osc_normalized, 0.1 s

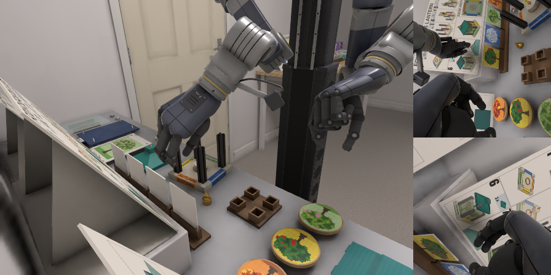R 552 44 970, -1 -44 -90, 100 -2 0, 22, tips 15 28 124, 24 65 125, 6 65 125, -10 40 66, -21 39 59. L 360 262 985, 42 21 -88, -58 81 -8, 17, tips 15 -24 124, 16 -69 125, 6 -43 74, -10 -40 66, -21 -39 59. Base. Camera 814 391 1204, -63 -65 -42, -69 72 -6

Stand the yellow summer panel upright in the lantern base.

[0.021, 0.032, -0.072, -0.008, 0.002, -0.015, 0.53, 0.000, 0.000, 0.000, 0.000, 0.000, 0.000, 0.000, 0.000, 0.000, 0.000, 0.000, 0.000, 0.000, 0.000, 0.000, 0.000, 0.000, 0.000, 0.000, 0.000, 0.000, 0.65, 0.000, 0.000, 0.000, 0.000, 0.000, 0.000, 0.000, 0.000, 0.000, 0.000, 0.000, 0.000, 0.000, 0.000, 0.000, 0.000, 0.000, 0.000]
